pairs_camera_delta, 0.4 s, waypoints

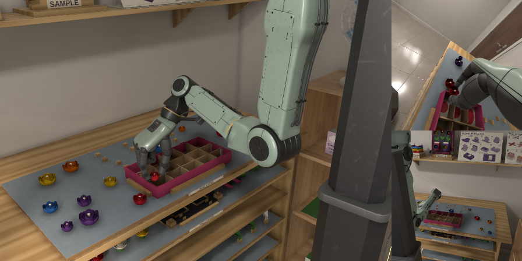R -123 125 1096, -1 91 41, -83 21 -51, 14, tips 20 32 149, 20 77 150, 8 53 82, -13 49 73. Base. Camera 1506, 0 -91 -41

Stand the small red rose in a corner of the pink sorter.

position x=+20 y=+8 z=+28 rotation rx=+0.3 ry=+0.2 rz=-0.6 grip=-14 thumb thumb_x=+1 thumb_y=+6 thumb_z=-1 index index_x=+1 index_y=-5 index_z=-1 middle middle_x=+0 middle_y=+0 middle_z=+0 ring ring_x=+0 ring_y=+0 ring_z=+0 | base forward=+0 left=+0 turn_left=+0.0
